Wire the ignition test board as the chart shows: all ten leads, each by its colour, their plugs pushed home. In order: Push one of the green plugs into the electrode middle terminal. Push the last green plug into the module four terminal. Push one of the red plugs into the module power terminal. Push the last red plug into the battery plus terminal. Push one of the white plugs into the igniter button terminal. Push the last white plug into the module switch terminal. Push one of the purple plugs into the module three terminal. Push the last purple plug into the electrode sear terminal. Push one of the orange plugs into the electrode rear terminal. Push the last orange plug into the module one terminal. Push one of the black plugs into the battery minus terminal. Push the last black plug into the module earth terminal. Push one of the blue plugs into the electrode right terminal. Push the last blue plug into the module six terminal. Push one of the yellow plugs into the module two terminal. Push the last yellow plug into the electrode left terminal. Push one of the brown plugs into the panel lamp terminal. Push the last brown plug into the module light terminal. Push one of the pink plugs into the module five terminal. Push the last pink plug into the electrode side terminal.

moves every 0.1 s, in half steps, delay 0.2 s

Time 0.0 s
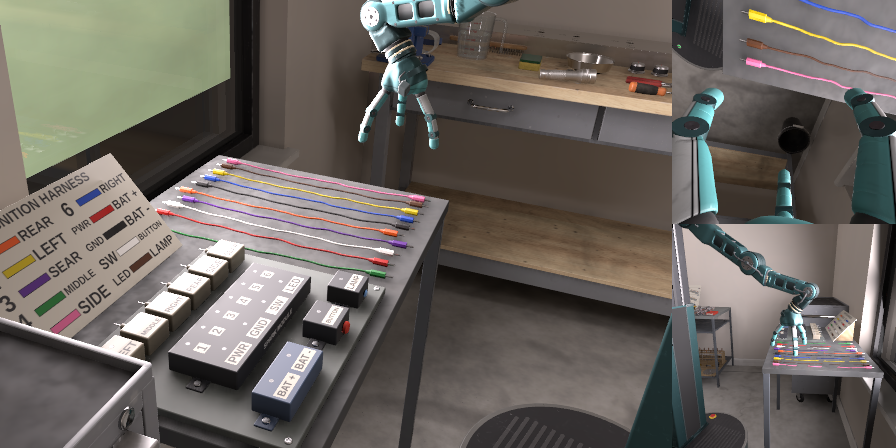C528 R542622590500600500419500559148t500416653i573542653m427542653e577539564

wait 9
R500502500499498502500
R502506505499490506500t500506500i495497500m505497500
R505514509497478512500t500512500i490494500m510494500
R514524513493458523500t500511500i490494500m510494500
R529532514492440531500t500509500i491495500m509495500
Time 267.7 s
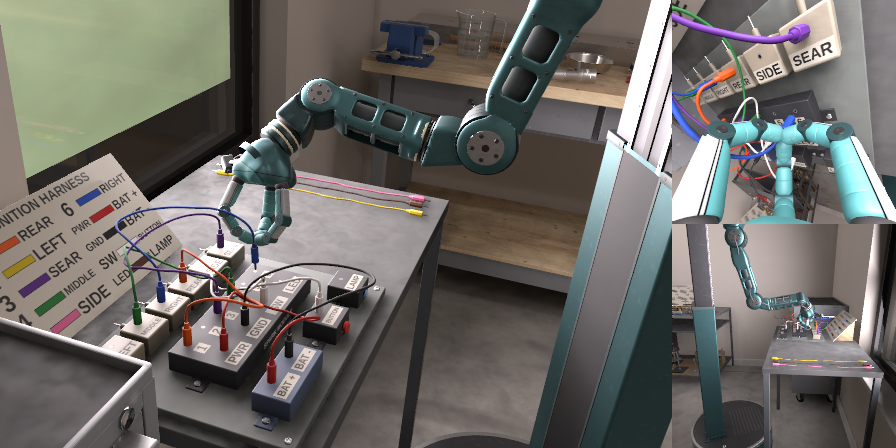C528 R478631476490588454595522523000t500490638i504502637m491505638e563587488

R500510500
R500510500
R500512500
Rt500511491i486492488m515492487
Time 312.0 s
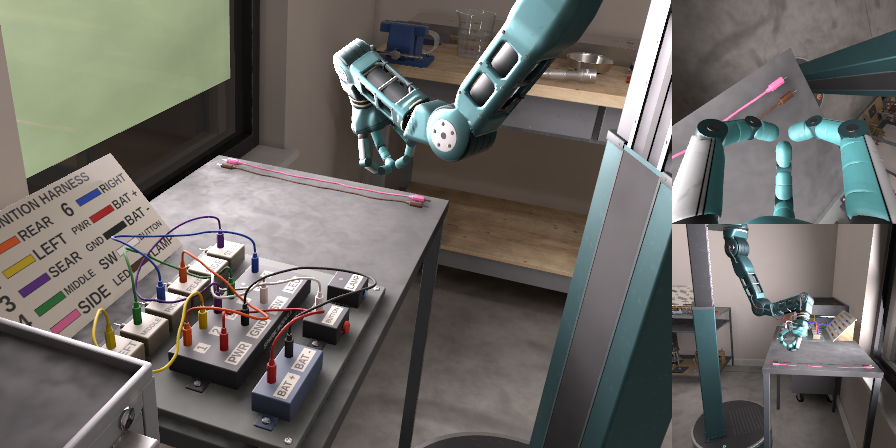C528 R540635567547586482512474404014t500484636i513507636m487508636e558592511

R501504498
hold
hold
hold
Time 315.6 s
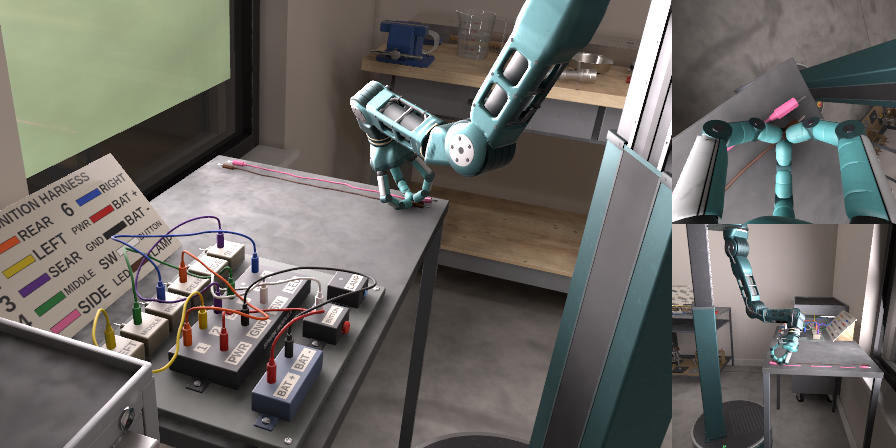C528 R550651564548586482509474404006t500489636i509505634m489506636e565596506

Rt500504498i497499500m506496496
R501500498i497499499m507496495
R501496498t500505497i497498499m507496495
R500486500t500506497m507496495
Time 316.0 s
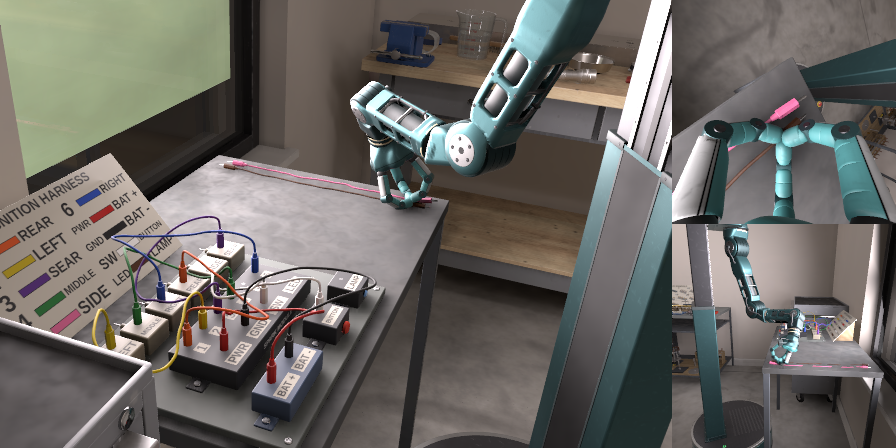C528 R550651564548586482509474404002t500490636i506503633m491505636e565596506

R500472500m507496495
R499458502i496498498
R500452500t500506496m508496495
R500454500
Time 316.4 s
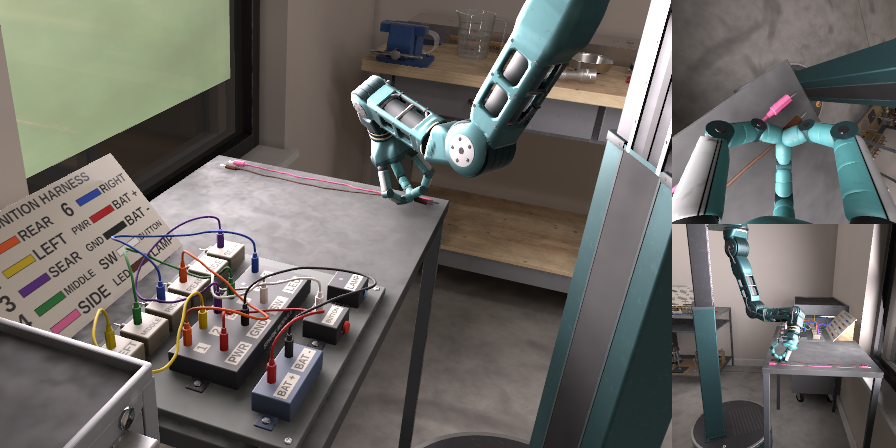C528 R550646564548586481509474404001t500490636i506503633m491505636e565596506

R500464500
R500478500
R500492500500502500500
hold
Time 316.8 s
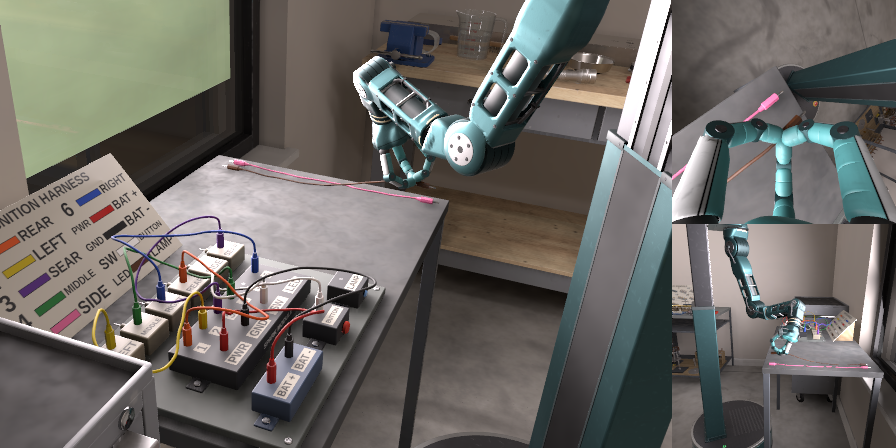C528 R550638564548586482509474404001t500490636i506503634m491505637e565596507

hold
hold
hold
hold
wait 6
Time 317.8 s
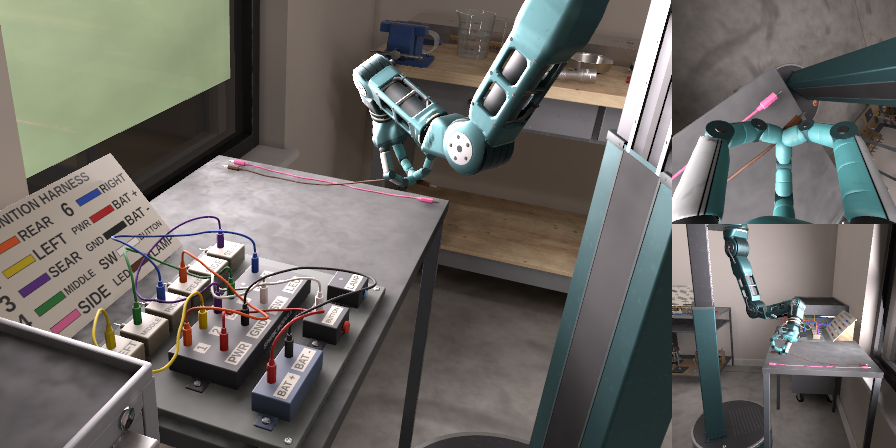C528 R550638564548586481508474404001t500490636i506503634m491505637e565596507

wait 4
Ri496498500
hold
hold
Ri496498500
Ri496498500m508495493
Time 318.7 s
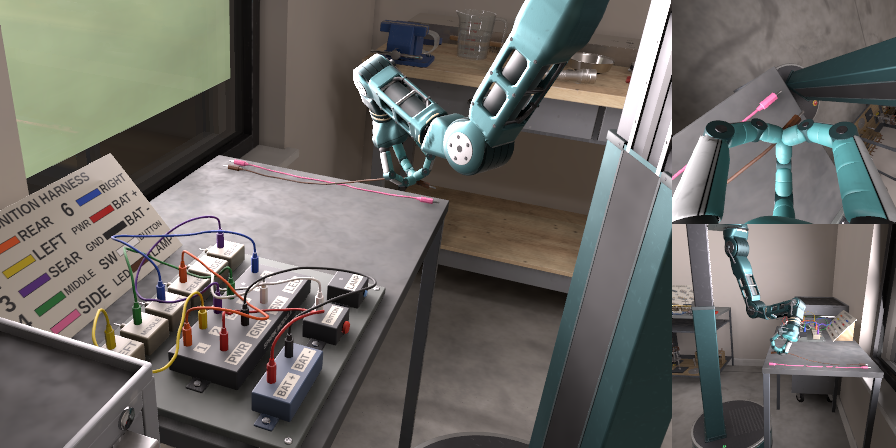C528 R550638564548586481508474404001t500490637i505503635m491505637e565596507

Ri496498500
hold
hold
hold
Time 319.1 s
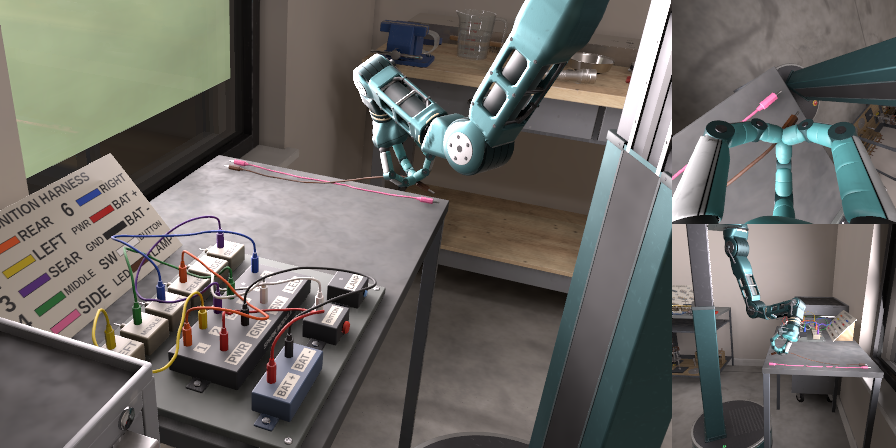C528 R550638564548586481508474404001t500490637i505503636m491505637e565596507

R496488489502500501500t500504498i496498498m505497497
R488476474505498503500t500507495i493496494m509495493
R476464444514498507500t500509493i489494491m512493490
R464458414521496512500
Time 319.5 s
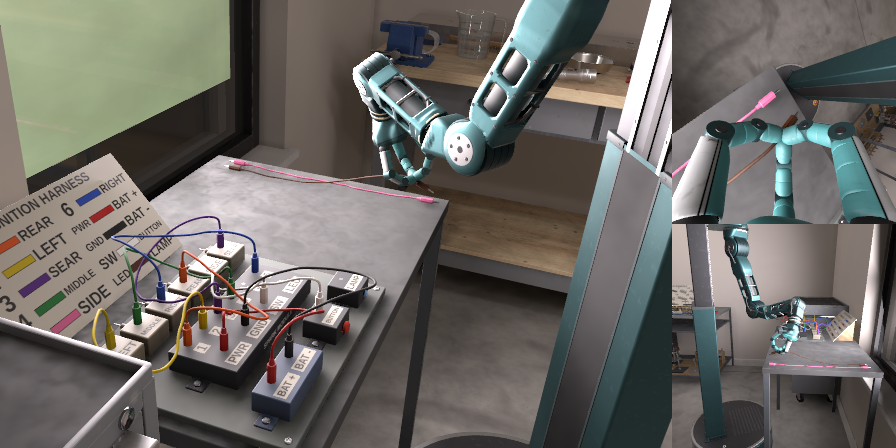C528 R549636562547586483509476403001t500490637i505503636m491505637e565596505

R456456388523496518500t500510493i489493491
R452456379524494523500t500511492i487493490m514492488
R453460377523494526500t500512491i486492488m516491487
R453464382522494528500t500513490i485492487m516491485
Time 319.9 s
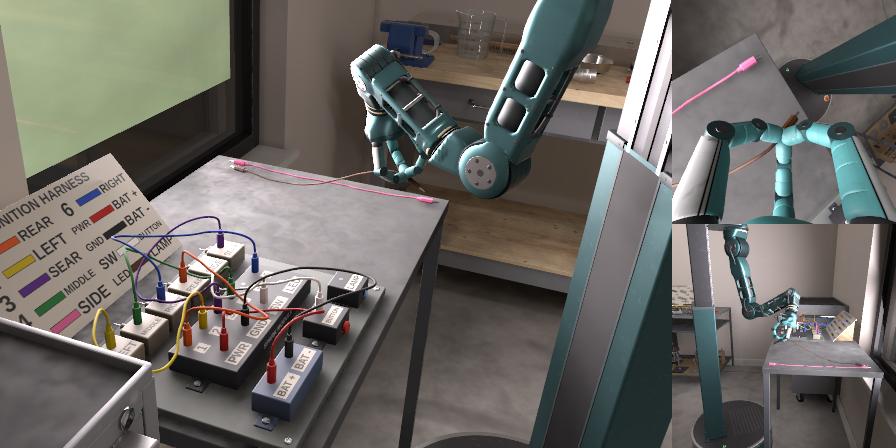C528 R539626538534594502515497401000t500490637i505503636m491505637e571601491

R454468387518494531500
R456472392516492532500
R458476398510490534500
R461478401508490535500
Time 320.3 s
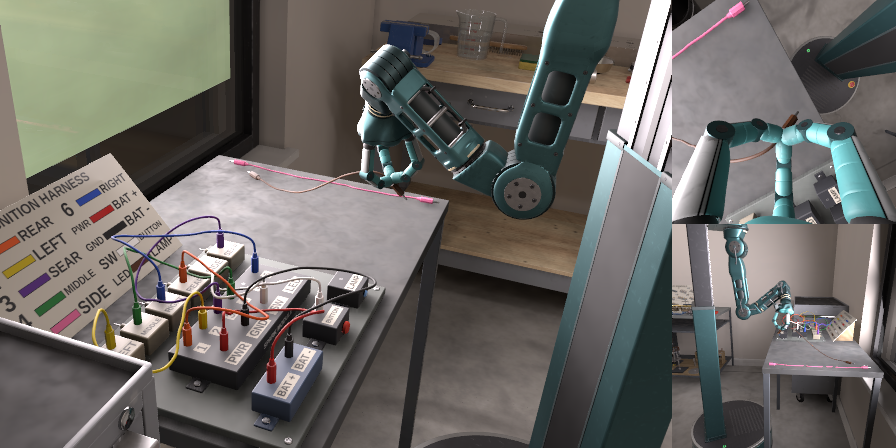C528 R530620516512598516519514403000t500490637i505503636m491505638e580602482

R462482404507488537500
R462486404504486538500
R458490398501486540500
R456498392495490542500
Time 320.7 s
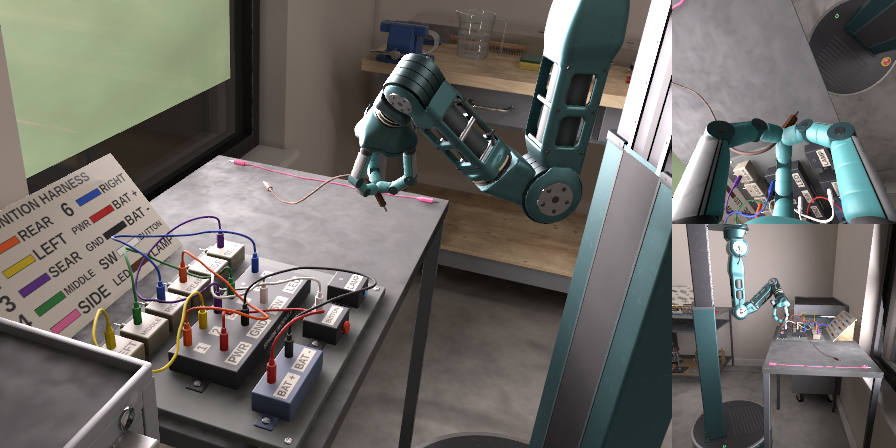C528 R523616499488597521522523405000t500490637i505503636m491505638e587602482

R457518395491490542500
R461536406489492537500
R473552436491494527500
R485560466495496515500
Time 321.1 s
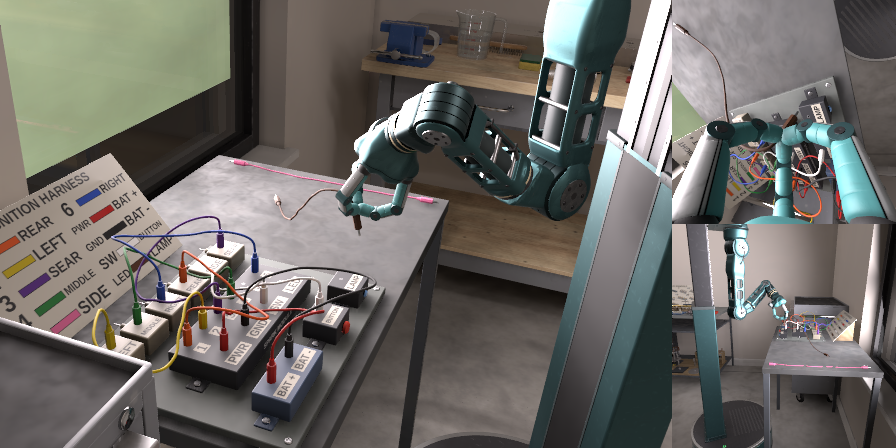C528 R514619477460590515522526406000t500490637i505503636m491505638e590602485

R494550488
R498532495
R499516497t500512491i487493489m515492487
Rt500510493i489494492m512493490
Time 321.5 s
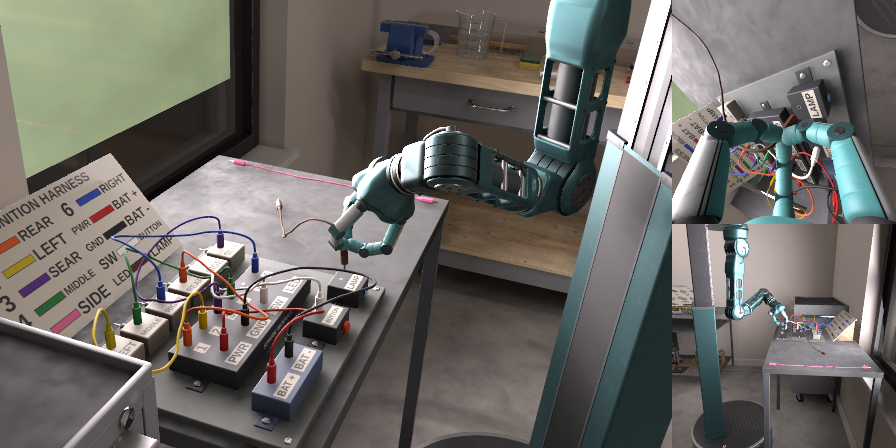C528 R512628473454588512522525406000t500490637i505503636m491505638e593601488

hold
Ri489494491
R499500502499500502500
R500502500497500505500
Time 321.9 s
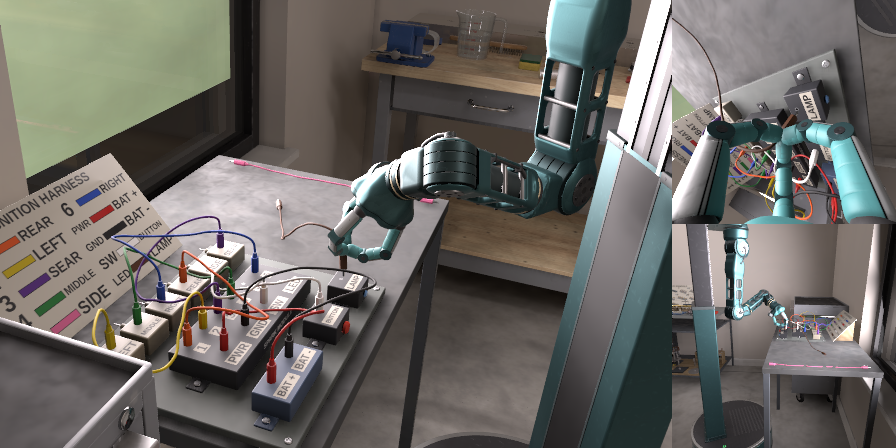C528 R512629473454588512522525406000t500490638i505503636m491505638e593601488

R502506501497500510500
R501508498498498508500
R500508500500500504500
R498508499
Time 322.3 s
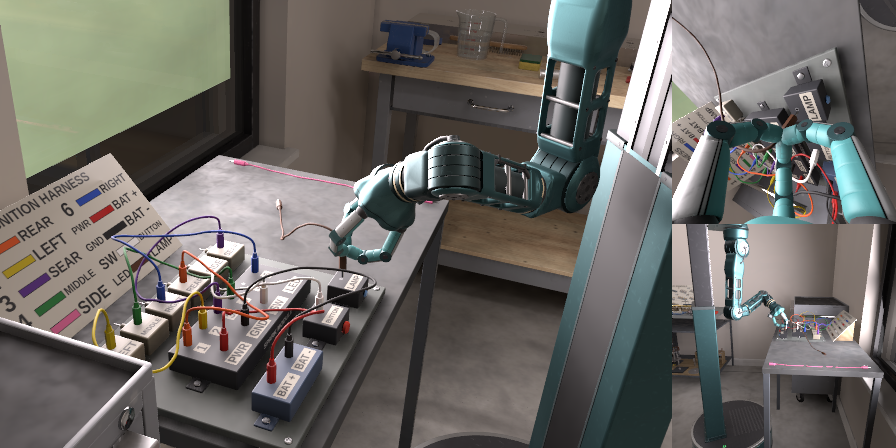C528 R512630473449586511521524405000t500490638i505503636m491505638e595601490

R496508498
R496510498
R500510500
R502512501t500510492i488493490m513492489
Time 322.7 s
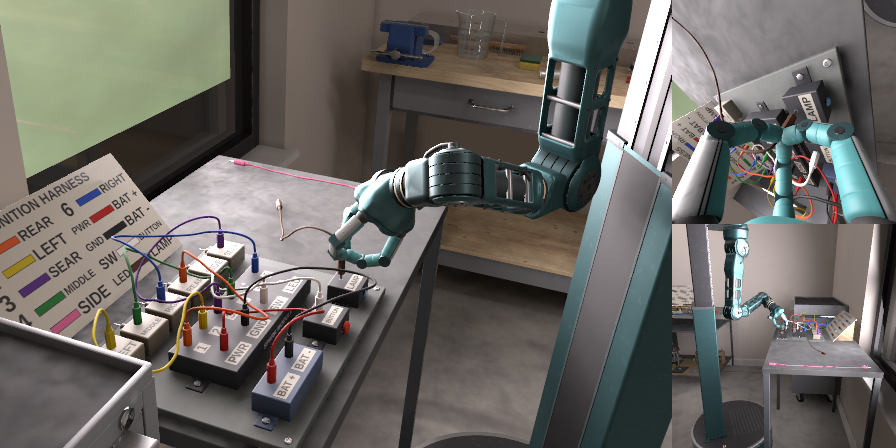C528 R511632472449585511521525405000t500490637i505503636m491505638e595601490

R502514501t500512491i487493489m515492487
Rt500513490i486492487m516491486
Ri485491487m517490485
hold
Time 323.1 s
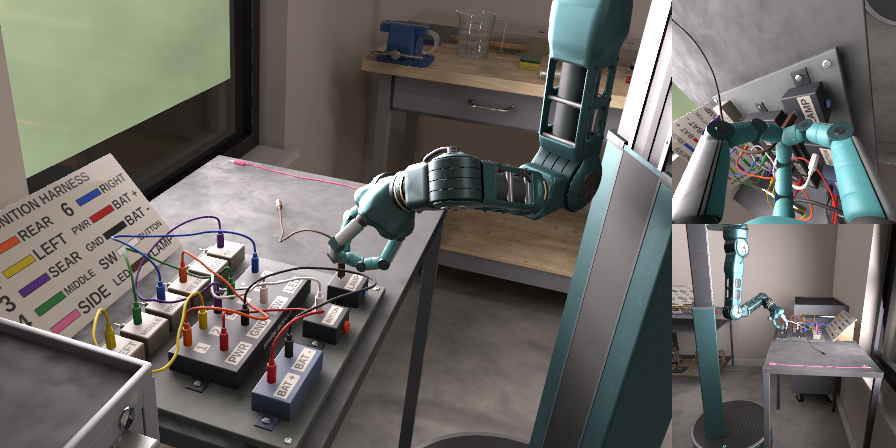C528 R511633473448585511520525405000t500490637i505503636m491505638e595601490

hold
R502516501
R502524501
R502530501
R499534502
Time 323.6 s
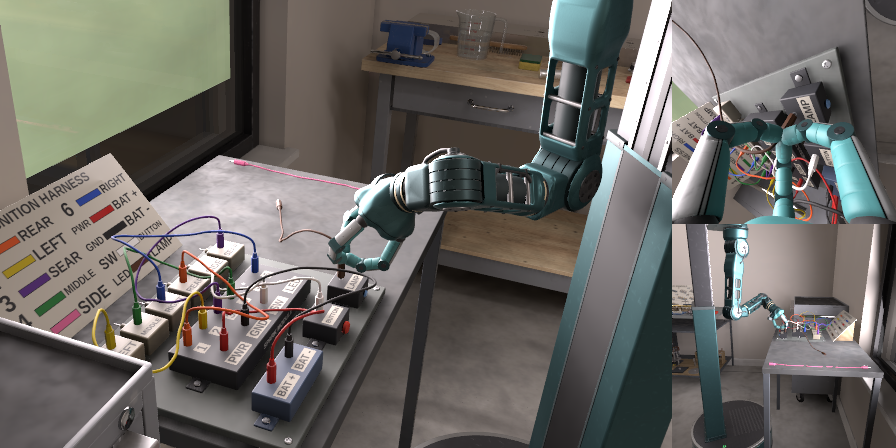C528 R512634473448585511520525405000t500490637i505503636m491505638e596601490

R499530502
R500534500
hold
hold
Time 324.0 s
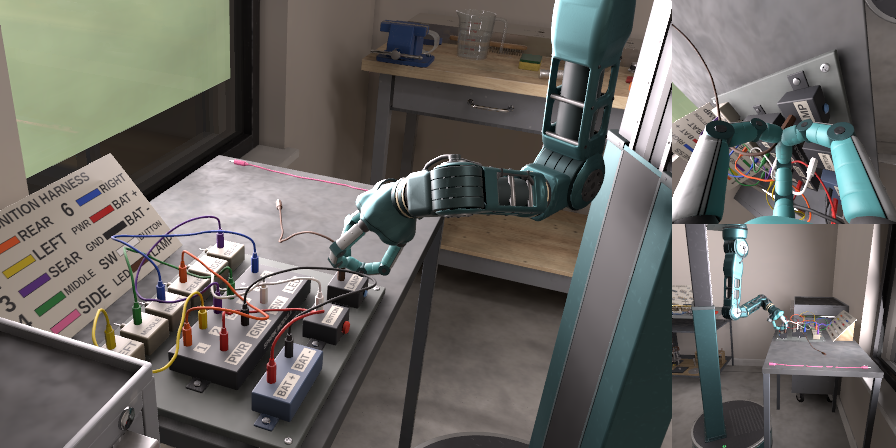C528 R512636473447584511520525405001t500489637i504502634m490506638e596601491

hold
R498514499501498498500t500513492i488493491m516491487
R503500499t500506495i496498496m509495492
R512484497500500500500t500498498i506503501m500500497
R523466493497502501500t500496499i509505502m497502499
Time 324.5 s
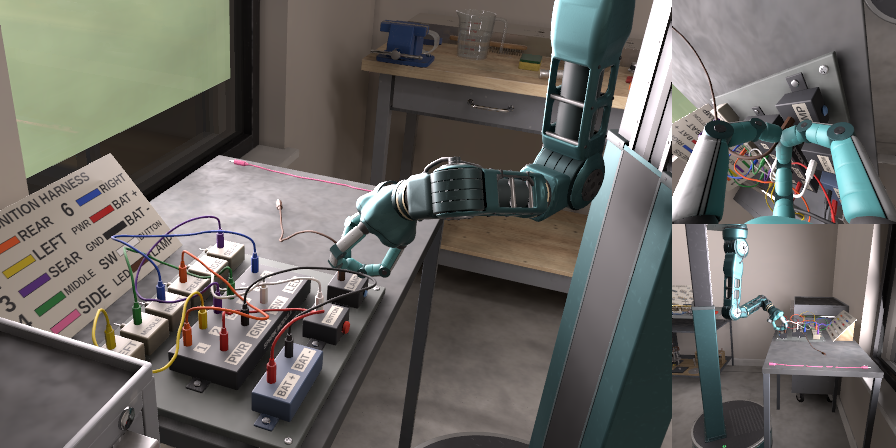C528 R512636473446584511520525405001t500489637i504502634m490506638e597601491

R540436490487508509500t500495500m496502499
R546414493473518518500t500497501
R521420508452536530500
R486440524434554539500
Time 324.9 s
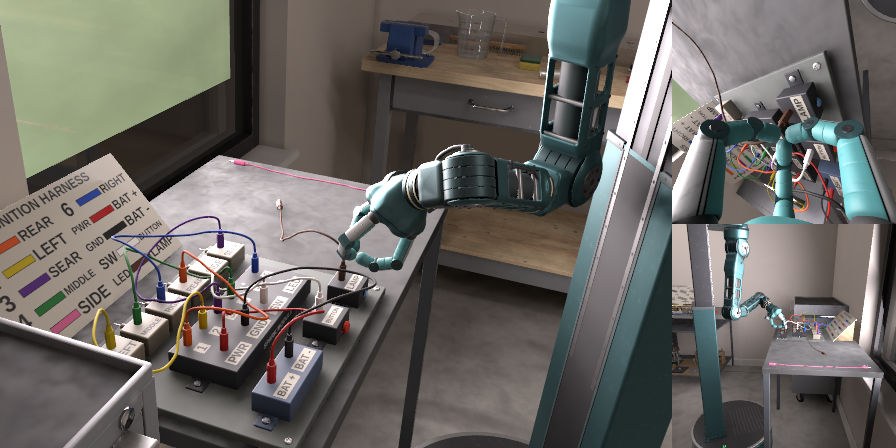C528 R518626471444582508516520403011t500485636i512507636m488507636e598600495

R462460537428568543500
R454472545431576542500
R452482554434578541500
R450486562435578542500
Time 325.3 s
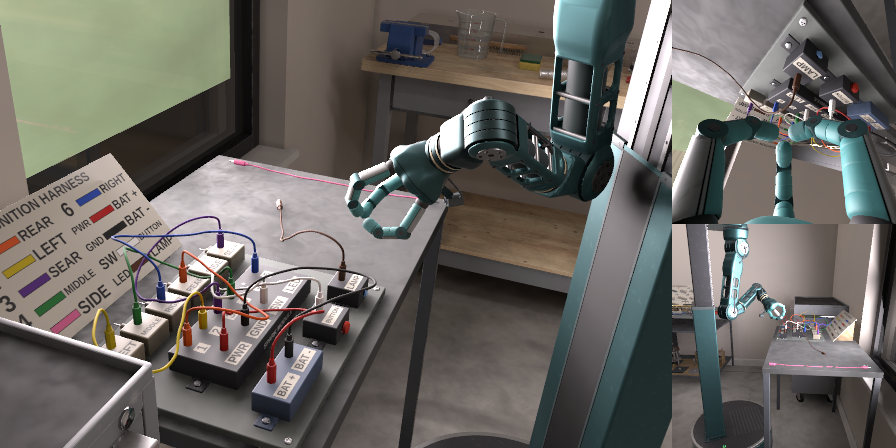C528 R514614476424566500477474406013t500485637i513507637m487508636e603599493

R450490571437580543500
R454492578438582541500
R458496582441582540500
R462496584441584540500
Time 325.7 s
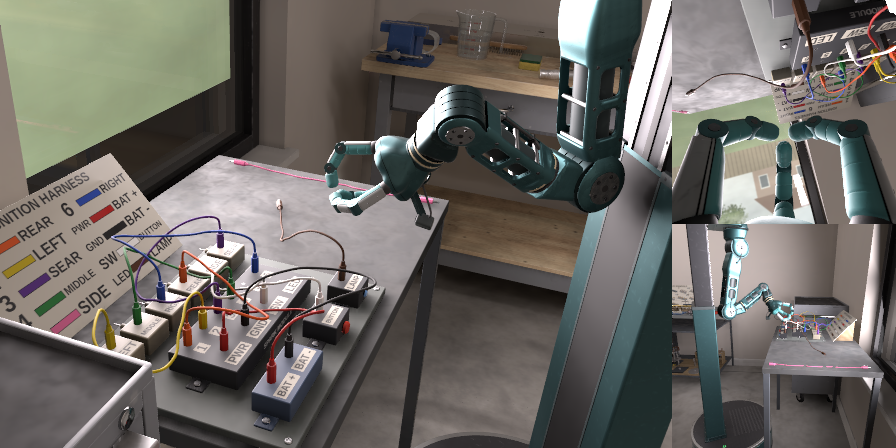C528 R503611490414546521450428452013t500485637i513507637m487508636e601600485

R466500584442586538500
R471502584441586536500
R475502584441586534500
R478504583441588531500
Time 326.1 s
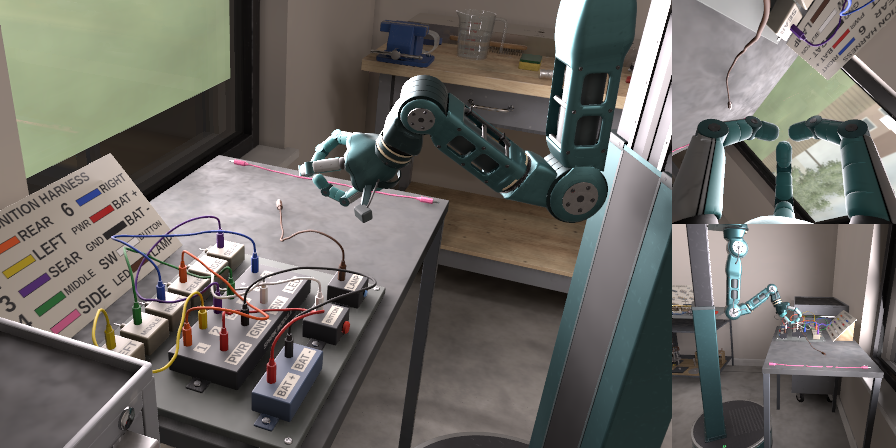C528 R496611508425539554464408517013t500485637i513507637m487508636e590602481

R480506579439588530500
R481510577440588529500
R482516574440586529500
R485522568438586528500
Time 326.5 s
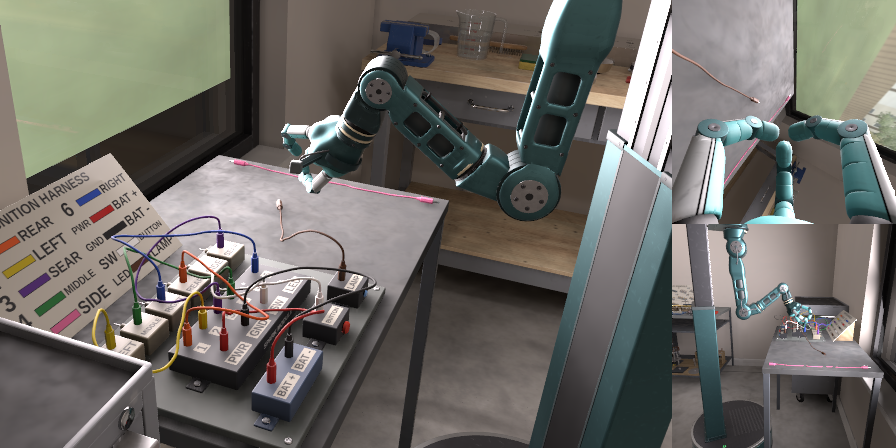C528 R491612528460556572517427566013t500485637i513507637m487508636e572601484

R487534560439580526500
R486546551445570522500
R490556535462548515500
R494558517478528509500
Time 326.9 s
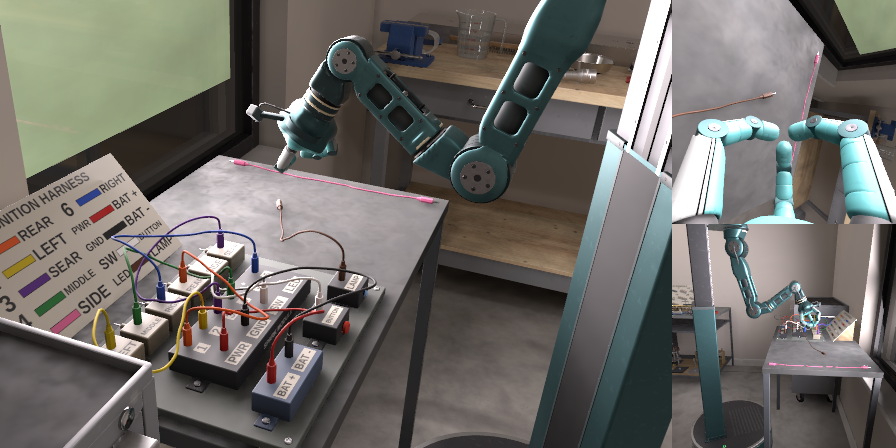C528 R489618539484578560562461568013t500485637i513507637m487508636e561598493

R498546504491512505500
R500530500
R501514498
hold
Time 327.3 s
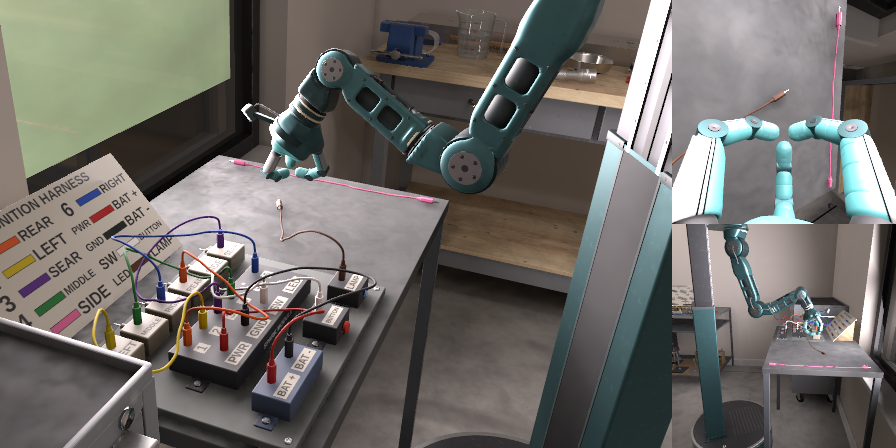C528 R488630542490586550576474559013t500485637i513507637m487508636e561598494

hold
hold
R494510508
R489522514500502500500
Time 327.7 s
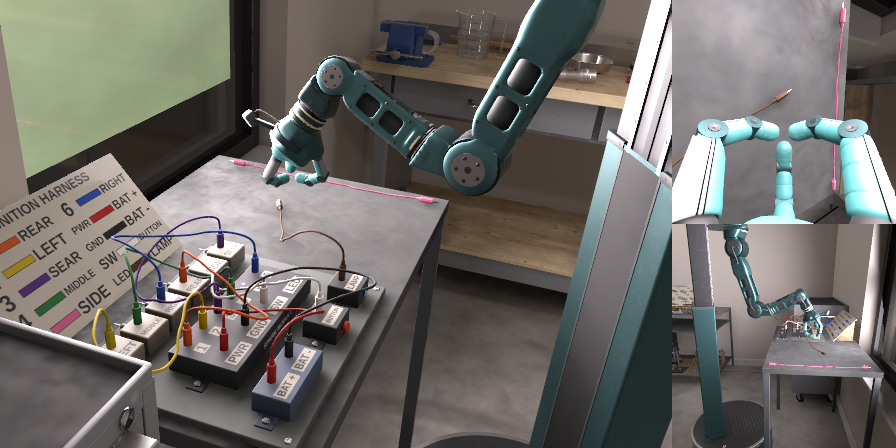C528 R488630542490586551576474559013t500485637i513507637m487508636e562598494

R483536521500504500500
R482546523500504500500
R480556524500504500500
R480560524499504502500
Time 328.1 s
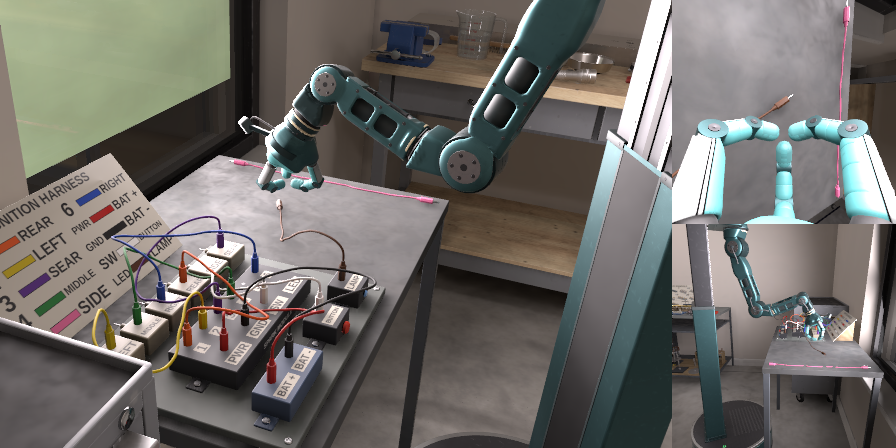C528 R485637546491586551577474558013t500485637i513507637m487508636e560597495

R487554523
R494542522
R497528516
R498520513
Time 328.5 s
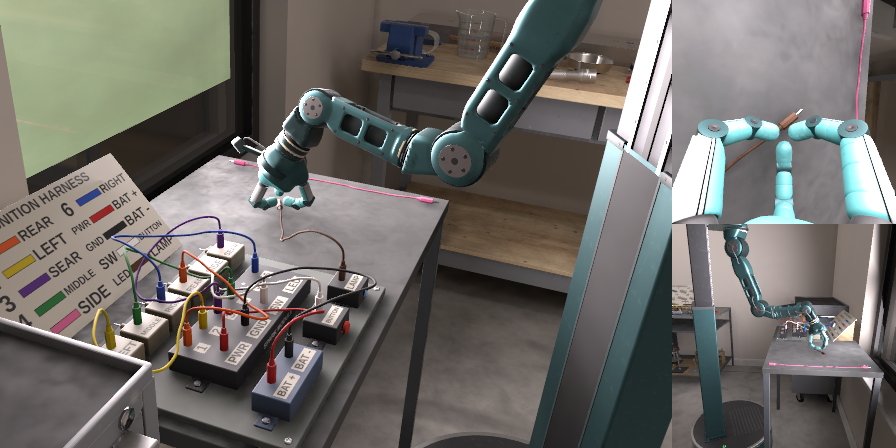C528 R482648551492586551579474556013t500485637i513507637m487508636e557596498

R499514511
R498508508
hold
R499502502m500500501
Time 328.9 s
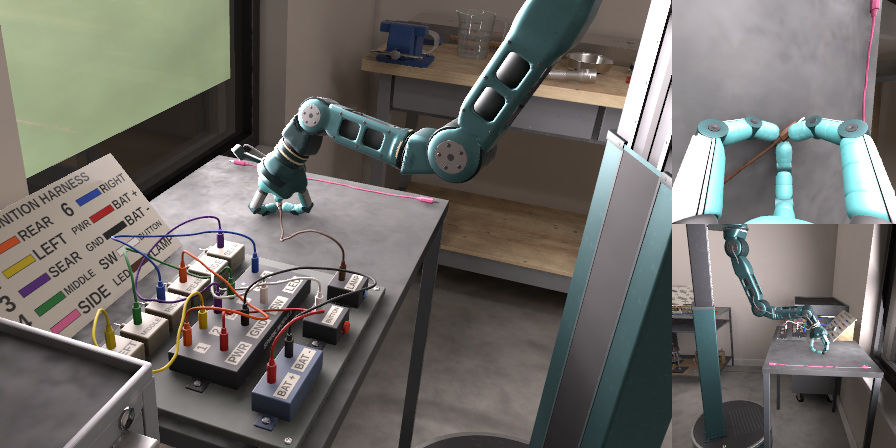C528 R481651553491586551578474556013t500485637i513507636m487508636e556595499

hold
hold
hold
Rt500505500m504498500
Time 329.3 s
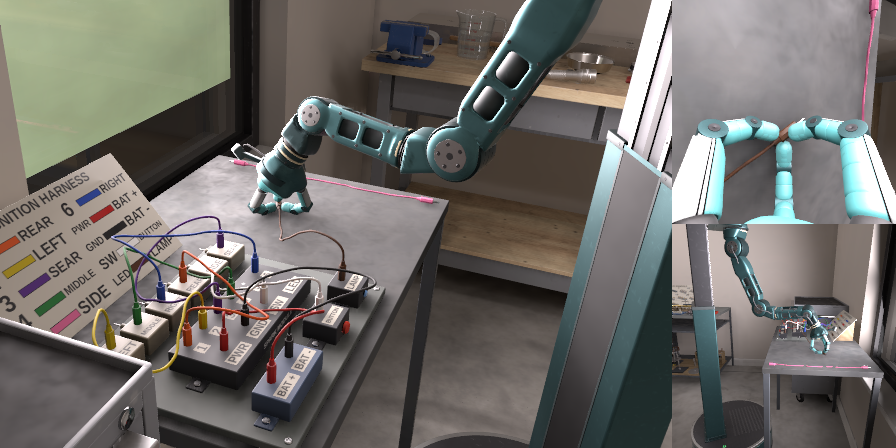C528 R481651553491586551578474557013t500485637i513507636m487508636e556595499

hold
Rt500505500m504497500
Rt500501498i497499498m502499498
Rt500502497i495497496m504498496
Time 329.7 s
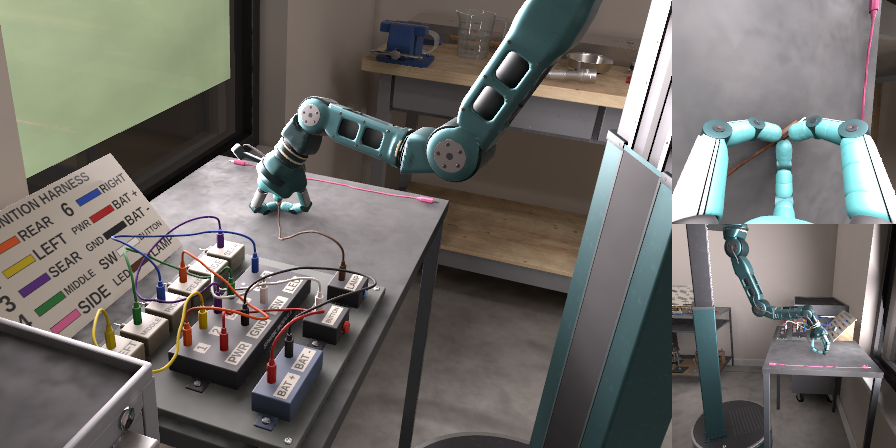C528 R481651553491586551578474557009t500489637i513507636m489506637e556595499

Ri495497497
Rt500503498i496498499m504498497
Rt500504498m505497497
R500500500m506497496
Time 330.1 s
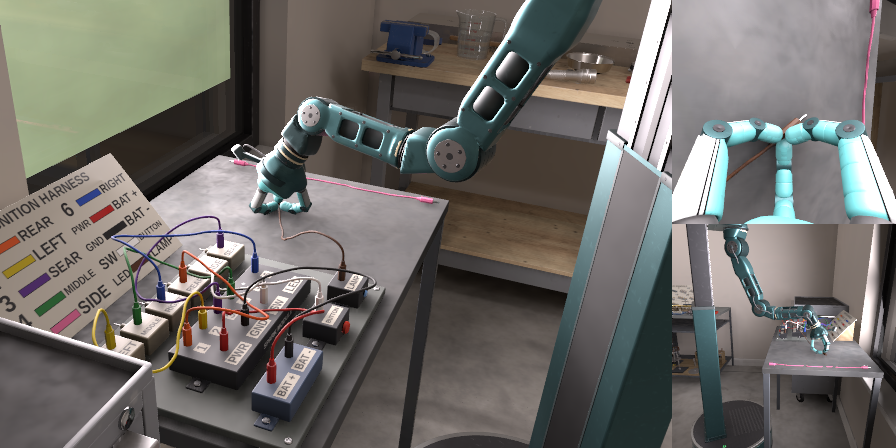C528 R481651553491586551578474557005t500489636i509505633m490506636e556595499

R500498500t500505497m507496495
R500490500t500505496i498499501
R500476500m507495494
R500462500t500505497i496497498
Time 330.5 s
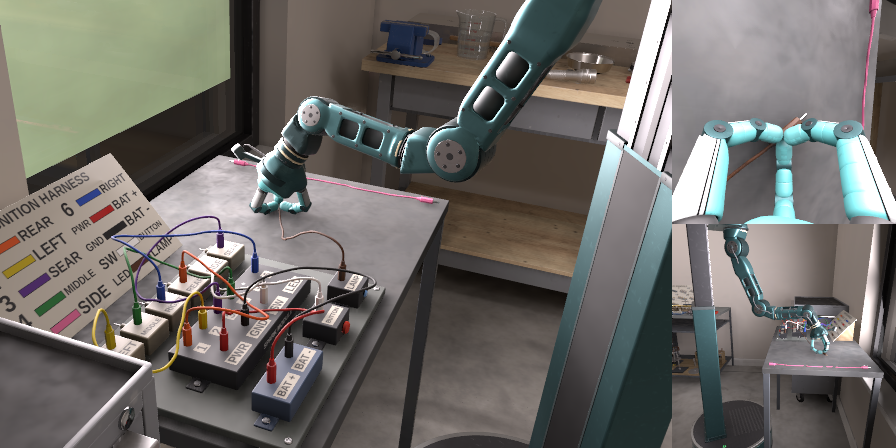C528 R481650553491586551578474557003t500490636i508504633m491505636e556595499

R500454500m507496495
R500454500t500506497
R499460502
R499472502
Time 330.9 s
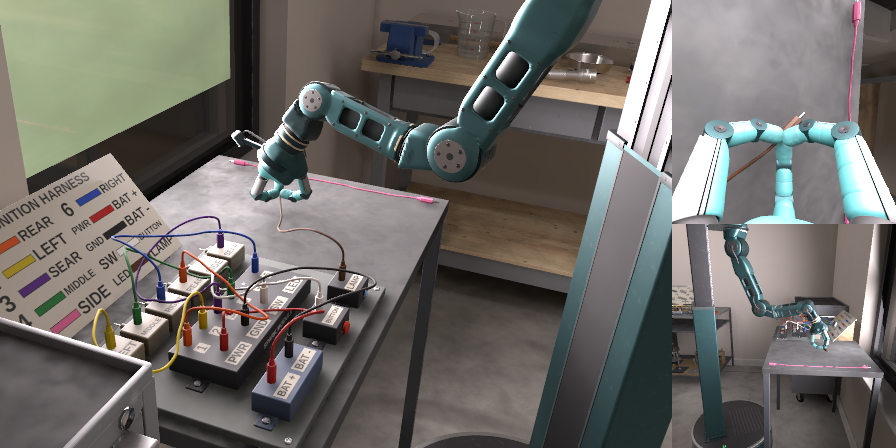C528 R481641553491586551578475557001t500490636i506503633m491505636e556595499

hold
Ri496498498m508495494
R503500499
hold
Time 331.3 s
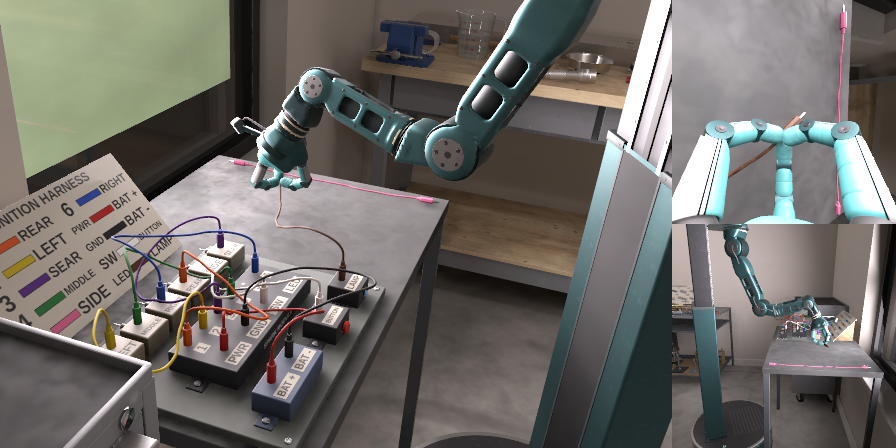C528 R481638553491586551578475557001t500490636i506503633m491505636e555595500

hold
hold
hold
hold
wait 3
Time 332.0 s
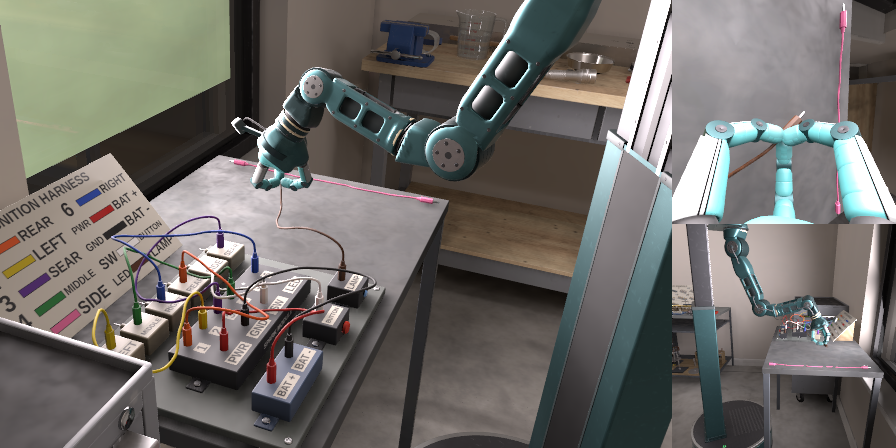C528 R482638553491586551578475557001t500490636i506503634m491505636e556595500

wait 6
Rt500506496i496498500
hold
Ri496498500
Ri496498501
hold
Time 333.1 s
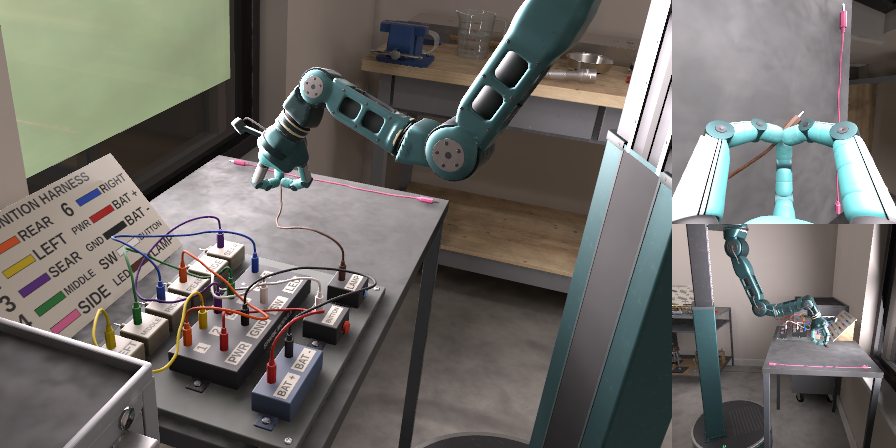C528 R482638553491586551578475557001t500490637i506503635m491505637e556595500

hold
Ri496498500
hold
hold
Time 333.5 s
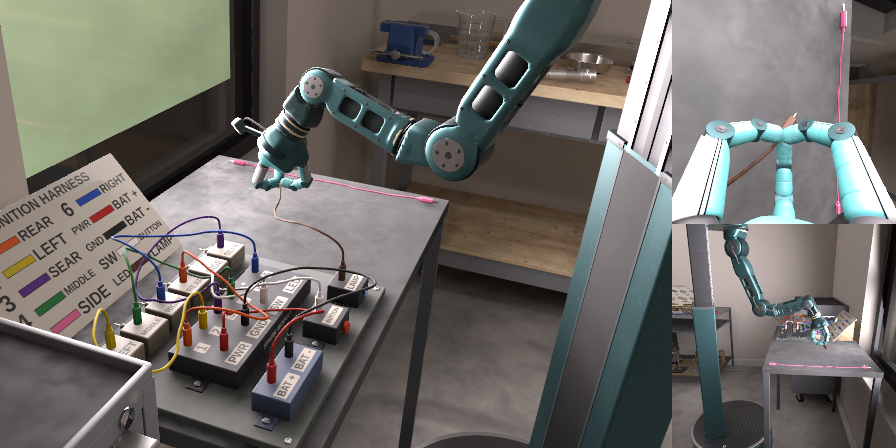C528 R482638553491586551578475557001t500490637i505503637m491505637e556595500

hold
hold
R499482497t500502498i497498497m502499498
R500462491498500499500t500505496i493496494m507496495
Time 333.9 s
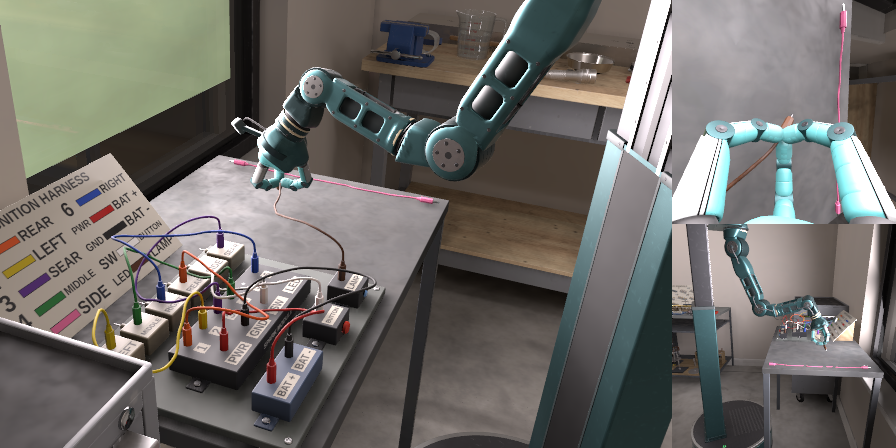C528 R482638553491586551578475557001t500490637i505503638m491505637e556595500

R499438464489496495500t500508494i489494491m510494492
R503424435479490492500t500510493i488493490m512493490
R505424407472486489500
R506434390466484488500t500511492i487492489m514492489
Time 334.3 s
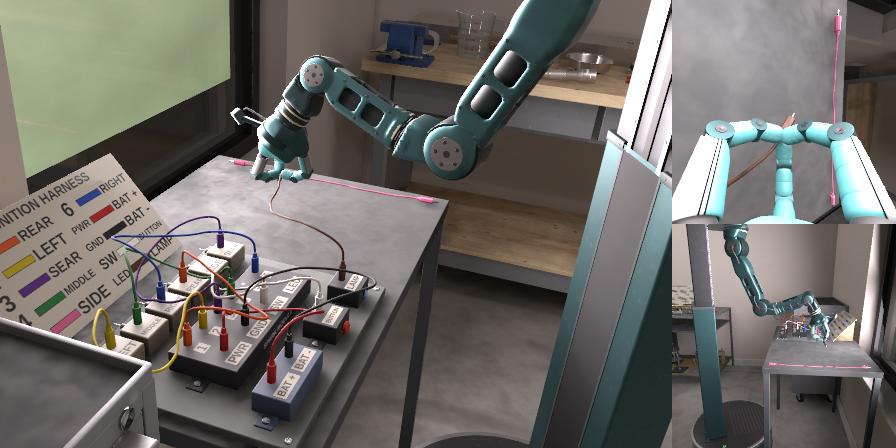C528 R482629548492588546577476559001t500490637i504502636m491505637e553594500

R507444379464484487500t500512491i485492487m515491487
R506452376463484489500t500513490i485491486m516491486
R506460372462486495500
R507466370460490501500
